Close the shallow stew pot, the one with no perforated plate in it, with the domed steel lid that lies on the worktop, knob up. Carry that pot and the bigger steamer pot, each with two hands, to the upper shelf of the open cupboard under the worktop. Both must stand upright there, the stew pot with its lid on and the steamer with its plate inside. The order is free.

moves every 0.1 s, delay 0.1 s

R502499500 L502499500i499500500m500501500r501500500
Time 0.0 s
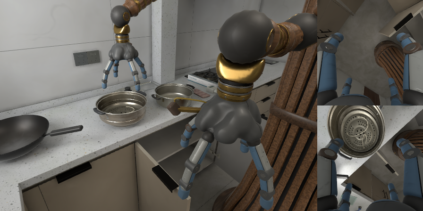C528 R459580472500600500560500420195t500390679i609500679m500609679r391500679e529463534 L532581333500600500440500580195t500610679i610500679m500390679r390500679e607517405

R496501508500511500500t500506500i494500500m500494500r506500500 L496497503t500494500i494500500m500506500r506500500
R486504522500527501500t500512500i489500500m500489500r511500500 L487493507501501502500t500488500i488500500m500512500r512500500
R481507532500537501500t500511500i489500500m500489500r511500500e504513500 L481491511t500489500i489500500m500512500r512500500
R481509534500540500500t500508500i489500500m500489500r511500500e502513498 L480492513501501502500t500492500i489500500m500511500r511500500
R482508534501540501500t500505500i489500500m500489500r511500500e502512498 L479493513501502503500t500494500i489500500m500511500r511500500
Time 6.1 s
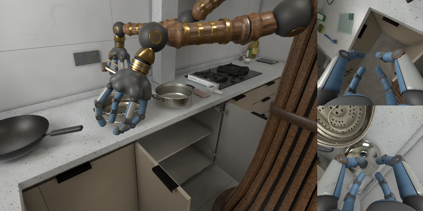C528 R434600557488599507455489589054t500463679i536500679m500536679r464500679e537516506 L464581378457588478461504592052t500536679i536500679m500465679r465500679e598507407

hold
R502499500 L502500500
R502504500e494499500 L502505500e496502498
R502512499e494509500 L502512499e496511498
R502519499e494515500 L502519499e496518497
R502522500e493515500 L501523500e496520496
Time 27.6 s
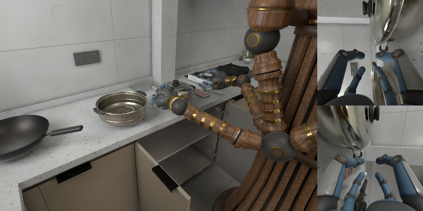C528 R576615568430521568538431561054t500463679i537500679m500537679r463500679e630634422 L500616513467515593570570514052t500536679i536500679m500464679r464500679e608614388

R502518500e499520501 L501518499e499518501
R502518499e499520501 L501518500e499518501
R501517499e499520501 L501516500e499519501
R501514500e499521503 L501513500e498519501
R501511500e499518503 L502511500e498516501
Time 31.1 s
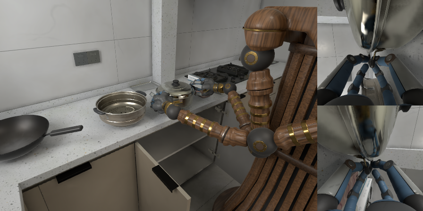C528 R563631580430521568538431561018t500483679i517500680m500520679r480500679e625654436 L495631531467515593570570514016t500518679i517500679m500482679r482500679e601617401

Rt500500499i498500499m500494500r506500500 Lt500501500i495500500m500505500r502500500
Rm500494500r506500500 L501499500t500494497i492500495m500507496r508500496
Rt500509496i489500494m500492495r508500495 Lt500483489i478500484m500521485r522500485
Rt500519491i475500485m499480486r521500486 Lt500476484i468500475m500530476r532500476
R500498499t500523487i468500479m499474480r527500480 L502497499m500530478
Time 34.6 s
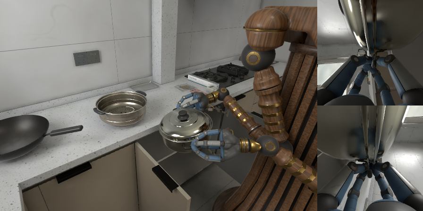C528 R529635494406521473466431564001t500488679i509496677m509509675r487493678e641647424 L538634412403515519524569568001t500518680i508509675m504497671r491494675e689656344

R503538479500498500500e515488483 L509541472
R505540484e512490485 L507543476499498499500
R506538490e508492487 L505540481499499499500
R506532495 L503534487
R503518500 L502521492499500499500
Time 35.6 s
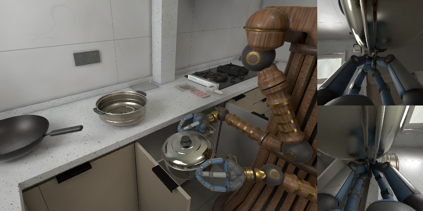C528 R531660480407521470464431563001t500488679i509496677m509509675r487493678e650640413 L542660398402515515521569569001t500518680i508509675m504497671r491494675e703653339

R500505504e499508501 L501508496e500506497
R501510504e499514501 L501513496e500512497
R501514504e499518501 L500517496e500517498
R501518504e499520501 L500520496e501519499
R501522504e498522501 L500524496e501520500
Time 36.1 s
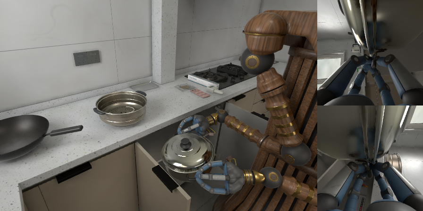C528 R531665480407521470464431563001t500488679i509496677m509509675r487493678e650644413 L542665398402515515521569569001t500518680i508509675m504497671r491494675e703658339

R501525504e498522501 L501528496e502520500
R501524504e499522501 L501527496e502520500
R501521504e499522501 L501523496e501520499
R501519504e499521501 L500521496e500520499
R500519504e499521501 L500521496e500520499
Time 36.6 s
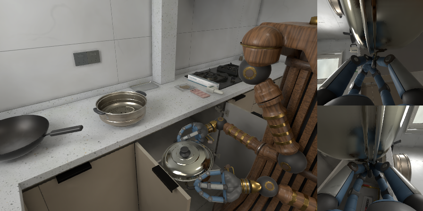C528 R531677480407521470464431563001t500488679i509496677m509509675r487493678e650656413 L542677398402515515521569569001t500518680i508509675m504497671r491494675e703669339

R500518504e499521501 L500520496e500520498
R501518504e499521501 L501521496e501520498
R501518504e499521501 L501521496e501520499
R501519504e499521501 L501522496e501520499
R501519504e498521501 L500521496e500520498
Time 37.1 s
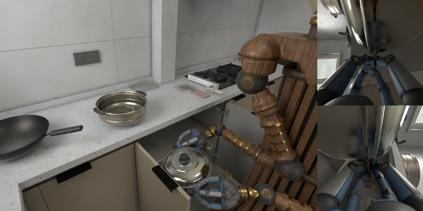C528 R531690480407521470464431563001t500488679i509496677m509509675r487493678e650667413 L542689398402515515521569569001t500518680i508509675m504497671r491494675e703681339

R501519504e498521501 L500521496e500520499
R500518504e499521501 L500520496e501520499
R500519504e499521501 L501521496e501520499
R501520504e499521501 L501522496e501520499
R501520504e499521501 L500523496e500520499
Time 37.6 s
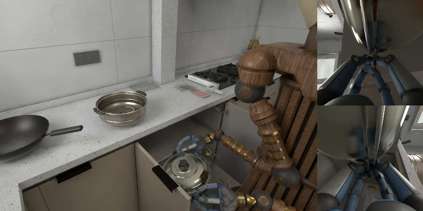C528 R531701480407521470464431563001t500488679i509496677m509509675r487493678e650679413 L542700398402515515521569569001t500518680i508509675m504497671r491494675e703692339

R501519504e499521501 L500522496e500520499
R500518504e498522501 L501520496e500520498
R501518504e498522501 L501521496e501520498
R501519504e499522501 L500521496e500520499
R501519504e499522501 L500521496e500520499
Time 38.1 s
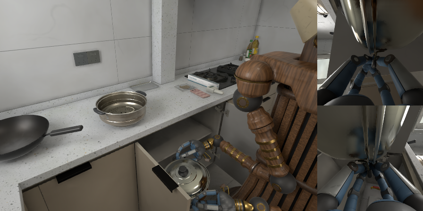C528 R531711480407521470464431563001t500488679i509496677m509509675r487493678e650690413 L542710398402515515521569569001t500518680i508509675m504497671r491494675e703703339

R500520504e499522501 L500522496e500520499
R500519504e499522501 L500521496e501520499
R501515504e499521501 L500518496e500520498
R501510504e499519501 L501513496e499518497
R501506504e499512501 L501508496e500511498
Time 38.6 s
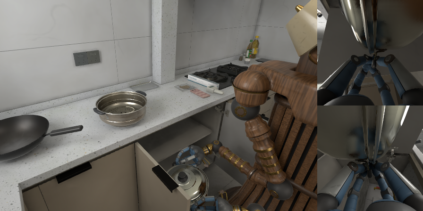C528 R531723480407521470464431563001t500488679i509496677m509509675r487493678e650701413 L542723398402515515521569569001t500518680i508509675m504497671r491494675e703715339

L500504496r528506478
R500500504
hold
hold
hold
R492499514500501501500 L491502506499500501500
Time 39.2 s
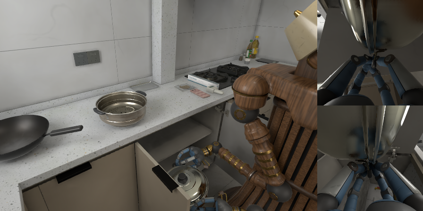C528 R531725480407521470464431563001t500488679i509496677m509509675r487493678e650704413 L542724398402515515521569569001t500518680i508509675m504497671r491494675e703718339

R483498525500501503500 L482501516498500502500
R478498532500501504500 L476500523498500503500
R476498535500502504500 L473500526499500503500
R476497536500503504500 L472499527499501503500
R477496536500503503500e469516524 L473499528499501502500
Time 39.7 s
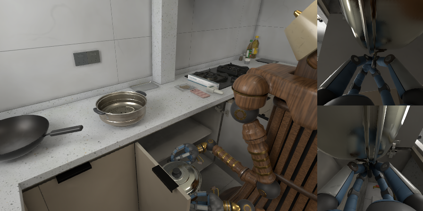C528 R522724491406517470467430563001t500488679i509496677m509509675r487493678e642712423 L533724409402510515518571568001t500518680i508509675m504497671r491494675e692721347

R479495537500503503500 L474498528499501502500
R481494537500504503500 L474497528499502502500
R484493537500505502500 L474497528499503501500
R487492538500505502500 L475496529499504500500
R488493539500505501500 L475495530499504500500
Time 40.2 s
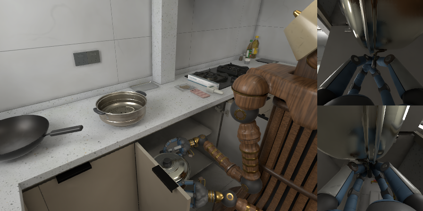C528 R511722509404512474473429565001t500488679i509496677m509509675r487493678e627719436 L518722427402505519517572567001t500518680i508509675m504497671r492494675e674722356

R488493538500506500500 L475496529499503500500
R486494538500505500500 L475497529499503499500
R485495538500504501500 L475498530499503499500
R483496538500504501500 L475499530499502499500
R483496538500504500500 L475499530499502499500e469492522
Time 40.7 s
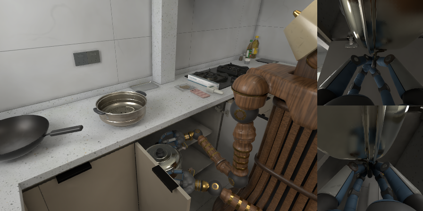C528 R503720528403511480478429567001t500488679i509496677m509509675r487493678e614722448 L505719446404505526521572566001t500518680i508509675m504497671r492494675e656720366

R482496537501504500500 L474499529499502499500
R481497537 L475500530
R480497537500503500500 L474500529500501499500
R480497537500503500500 L474500530500502499500
R479498537500503500500 L474500529
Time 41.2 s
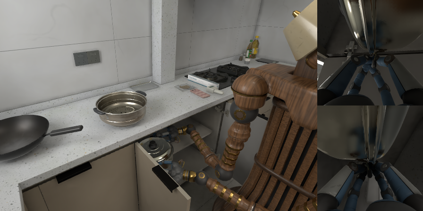C528 R493720545402511483480428567001t500488679i509496677m509509675r487493678e598722461 L493719462404505529523572565001t500518680i508509675m504497671r492494675e639715378

R479497537500503500500 L474500529
R478497536 L473500529499500499500
R477497535 L472500527
R475498529 L474501521
R475499521501501500500e480489523 L478502514499499499500t500470480
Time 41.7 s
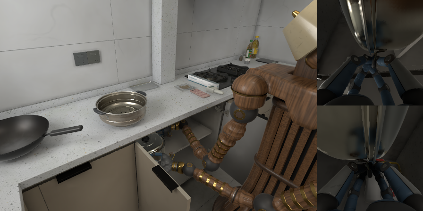C528 R479720565402511485482429568001t500488679i509496677m509509675r487493678e581718476 L477719482405504531524572565001t500518680i508509675m504497671r492494675e622702392

R480503513501500500500 L484506505499498499500
R488507507500500500500 L490510499499498499500
R494509504500500500500 L495512496
R498507503 L498510495t500471481
R502505503 L500508495500499499500
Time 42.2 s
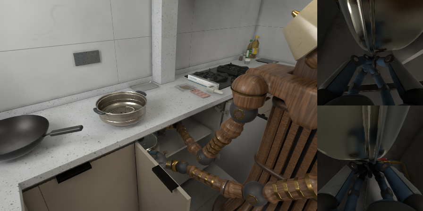C528 R470724570402511483480429567001t500488679i509496677m509509675r487493678e574714484 L470723487405505529524573565001t500518680i508509675m504498671r492494675e612692399

R504505503 L502508495
R504505504 L502506496
R504504504 L502507496
R504504503 L502507495499499499500
R504503503 L502507495
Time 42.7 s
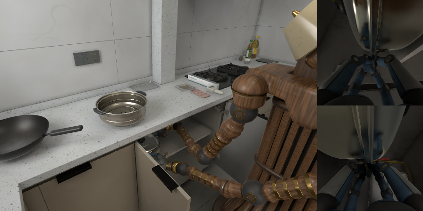C528 R471728570402511483481428567001t500488679i509496677m509509675r487493678e575714484 L471727488404504529523572565000t500518680i508509675m505498671r493493674e611691399

R503501503
R501500503
hold
hold
R501500502t500526482m493471478r535505473 L500506494t500478486i476495483m496516488r520504485
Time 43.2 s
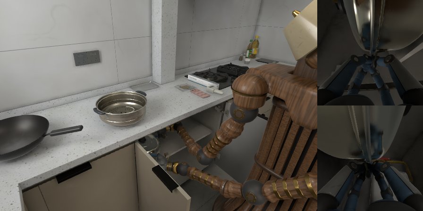C528 R471729570402511483481428567001t500488679i509496677m509509675r487493678e575714484 L471727488404504529523573565000t500517680i509509675m506497671r493492674e611691400

Rt500515488i478504483m493482486r523504482 Lt500492496i491497495m498506496r507502495
Rt500492499i503504496m493504498r500504495 Lt500501500i500499500m500499500r499500500
Rt500483500i521504501m493521503r482504500 L500506495t500501500i501500500r498501500
Rt500485501i523504503m493522505r480504502 Lt500501499i503498500m498495502r496502501
Rt500486501m495519505r480505503 Lt500502498i503498499m497495501r495502500
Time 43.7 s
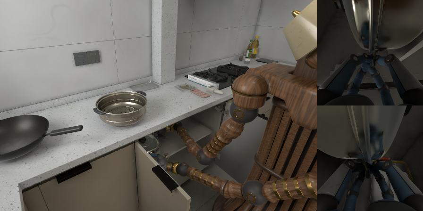C528 R471729570402511484481428567015t500481677i514498675m505516674r482494676e575714484 L471728487404505529523572565006t500521681i513510677m508495671r491491674e611691399

Rm497509503r492504502 L501503498t500505498i508496499m496489503r491503501
Rm499503501r499503501 Lt500510499i515495500m495479505r485504503
Lt500510500i520494501m494474506r483505504
Li513494502m496484504r486504503
Li505496502
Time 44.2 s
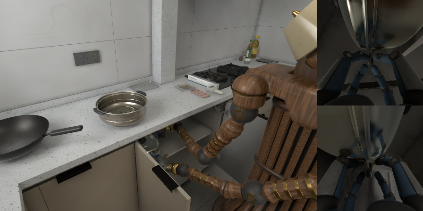C528 R471729571402511484481428567046t500467678i533500679m500533679r466500679e575714484 L471729486404506528523573565030t500529679i525505677m503479676r479496677e611692399

Lr496502501
hold
Li499500500
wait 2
R501498501
R501499502499500500500 L501498500501500500500
R501499502
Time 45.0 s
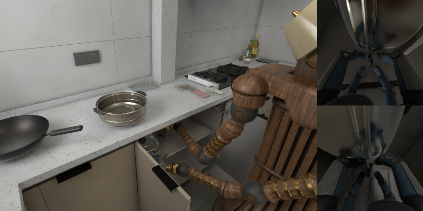C528 R471729571402511484481428567047t500467678i533500679m500533679r467500679e575714484 L471729486404506528523573565046t500533679i533500679m500467678r468500679e611691399

R501499502 L501499501
L502499501501500500500
R501499502
L501499500
R501499502499500500500 L501499501501500500500
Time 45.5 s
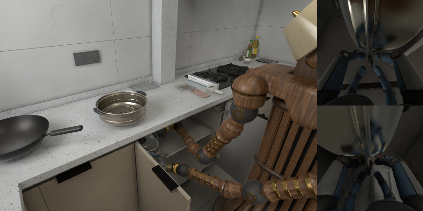C528 R471729572402511484481429568047t500467678i533500679m500533679r467500679e574714485 L471729487404506528524572566046t500533679i533500679m500467678r468500679e611691400

hold
R500499501
R500499501
hold
hold
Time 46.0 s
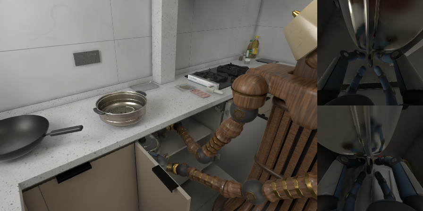C528 R471730573402511484481430568047t500467678i533500679m500533679r467500679e574713486 L471729487404505528524571566046t500533679i533500679m500467678r468500679e611691400

R501498500
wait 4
R500498500
hold
hold
hold
R513498502 L514498497
R527498504 L527499493
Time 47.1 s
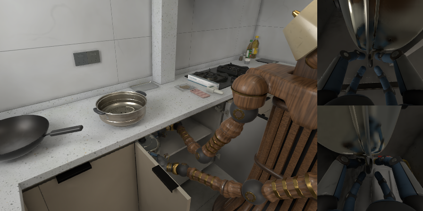C528 R472729573402511483481430568047t500467678i533500679m500533679r467500679e573713486 L471729487404505528524571566046t500533679i533500679m500467678r468500679e611691400

R539498507 L539500489
R545498506 L543497485
R547495496499498502500 L538490477500501501500
R544489484499497503500 L526481469499503502500
R536485473499496504500 L512475465498504502500
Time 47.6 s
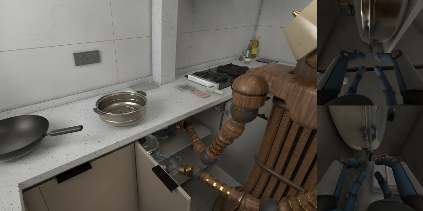C528 R492728574402510483481430569047t500467678i533500679m500533679r467500679e581715484 L490728480405506530525571566046t500533679i533500679m500467678r468500679e631709387

R529483466499496505500 L502472464497504501500
R526484461499497506500 L498473469497504501500
R525484457498498506500 L499477475498504501500
R524485455498499505500 L500483482499502500500
R523486454498500506500 L501486487499501499500
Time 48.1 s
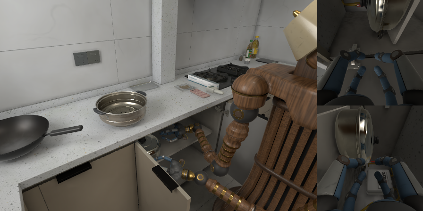C528 R510719553402502479484430569047t500467678i533500679m500533679r467500679e595721467 L492714462407507537530574560046t500533679i533500679m500467678r468500679e640715374

R522486453498501506500 L502490493499501498500
R522487452498501506500e542498454 L502493496500501498500
R521487451498502505500e540494453 L502495498500500498500
R521487452498502505500 L503496500500501498500
R521487452498501505500 L503496500500502497500
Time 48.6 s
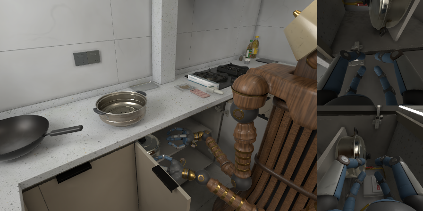C528 R521712527402494483492431572047t500467678i533500679m500533679r467500679e618721442 L493710459408511538533574559046t500533679i533500679m500467678r468500679e640716370

R521487452498501505500 L502497499499502497500
R520485451499501504500 L501497499499503497500
R520485452500501503500 L501498499499505497500
R519485456500500503500e522478458 L501498499499506497500
R517486461500500503500 L500498498499506498500
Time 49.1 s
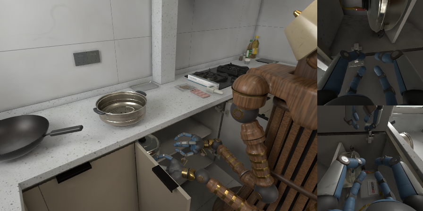C528 R532704501402488486498432573047t500467678i533500679m500533679r467500679e637711416 L493709459412517544541572555046t500533679i533500679m500467678r468500679e638716368

R511491475 L500498499499504499500
hold
R501499499
hold
hold
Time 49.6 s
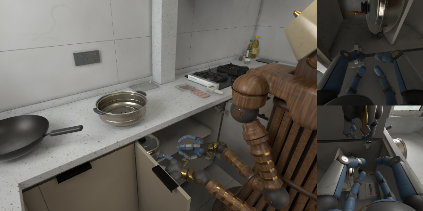C528 R535701492402486486499432573047t500467678i533500679m500533679r467500679e642704405 L493709459414519548545572553046t500533679i533500679m500467678r468500679e637716366

hold
hold
hold
L500499500
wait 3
R501497500 L501497500
R501494500e499495500 L501494500e502495503
R501490500e499490500 L501489500e502490503
R501486500e500486500 L501485500e500486501
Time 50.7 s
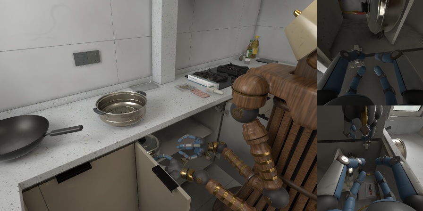C528 R535700492402486486499432573047t500467678i533500679m500533679r467500679e642704405 L493708459414519548545572553046t500533679i533500679m500467678r468500679e637715366

R500482500e500483500 L501482499e500483500
R500478499e500480500 L501478500e499480500
R501475500e501479500 L501475500e499479500
R501475500e501479500 L501475499e499479500
R501477500e500480500 L501476500e499479500
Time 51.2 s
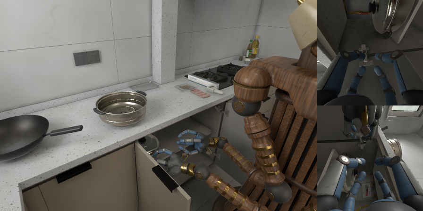C528 R535689492402486486499432573047t500467678i533500679m500533679r467500679e642694405 L493697459414519548545572553046t500533679i533500679m500467678r468500679e637705367

R501479500e500480500 L500478500e499480500
R501479500e500480500 L500479500e499480500
R501480500e500480500 L501480500e500480500
R501480500e500480500 L501480500e500480500
R501480499e500480500 L501480500e500480500
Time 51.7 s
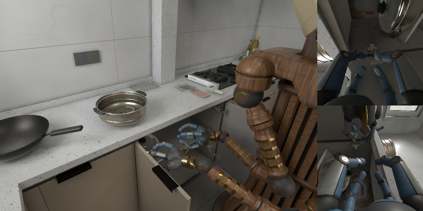C528 R535677492402486486499432573047t500467678i533500679m500533679r467500679e642683405 L493685459414519548545572553046t500533679i533500679m500467678r468500679e637694367

R501479499e500480500 L501479500e500480500
R501479500e499480500 L501479500e500480500
R501479500e499480500 L501478500e500480500
R501479500e500480500 L501479500e500480500
R502480500e500480501 L501480500e500480500
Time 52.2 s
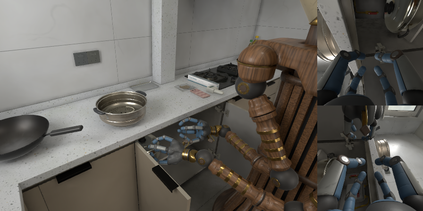C528 R535666492402486486499432573047t500467678i533500679m500533679r467500679e642672405 L493674459414519548545572553046t500533679i533500679m500467678r468500679e637683367

R502479500e500480501 L501479499e500480500
R501479500e500480500 L501479499e500480500
R501479500e500480500 L501479500e500480500
R501480500e500480500 L501480500e500480500
R501480500e500480500 L501479500e500480500
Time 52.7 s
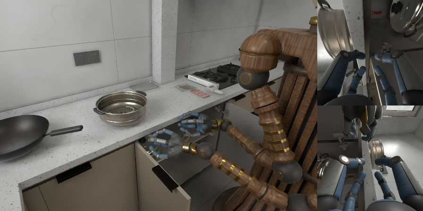C528 R535655492402486486499432573047t500467678i533500679m500533679r467500679e642660405 L493663459414519548545572553046t500533679i533500679m500467678r468500679e637671367

R501480500e500480500 L502479500e500480500
R501480500e500480500 L502479500e500480500
R501479500e500480500 L501479500e500480500
R501478499e500480500 L501479500e499480500
R501479499e500480500 L501479500e500480500
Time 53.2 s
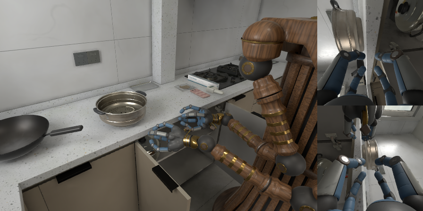C528 R535644492402486486499432573047t500467678i533500679m500533679r467500679e642649405 L493652459414519548545572553046t500533679i533500679m500467678r468500679e637660367

R501479500e500480500 L501479499e500480500
R502480500e499480501 L501479500e500480500
R502481500e499480500 L501481500e500480500
R501484500e499480500 L501484500e501480500
R501488500e499484501 L501488500e501484500
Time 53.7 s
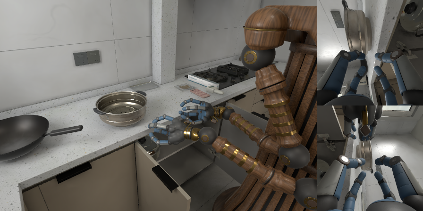C528 R535633492402486486499432573047t500467678i533500679m500533679r467500679e642638405 L493641459414519548545572553046t500533679i533500679m500467678r468500679e637649367

R501492500e500491501 L501492500e500491500
Re500497500 Le500497500
hold
hold
R488497511502503500500 L488493496
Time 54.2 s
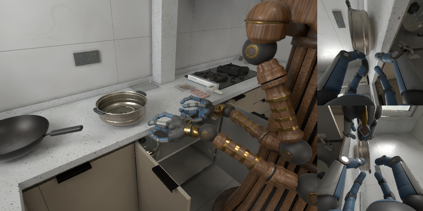C528 R535630492402486486499432573047t500467678i533500679m500533679r467500679e642633405 L493638459414519548545572553046t500533679i533500679m500467678r468500679e637644367

R474496522505505499500 L474488492
R465496528506507498500 L465485490
R463495530506509498500 L464485489
R462494531505510497500 L463484488
R462493531505511496500e481512517 L464484489
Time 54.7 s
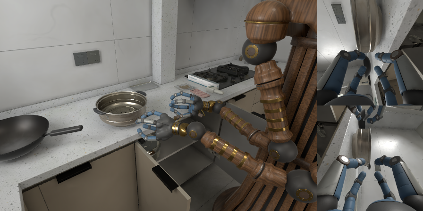C528 R519629506401489496506425566047t500467678i533500679m500533679r467500679e635640414 L476632454414519547545572553046t500533679i533500679m500467678r468500679e625640366

R462493530503513495500e481510515 L463484490501500499500
R463493529501515493500e485509514 L464485491
R467492525499516493500e488507511 L468486492
R473491520497516493500e488505507 L474489494501500500500
R480491514495515494500 L482491497
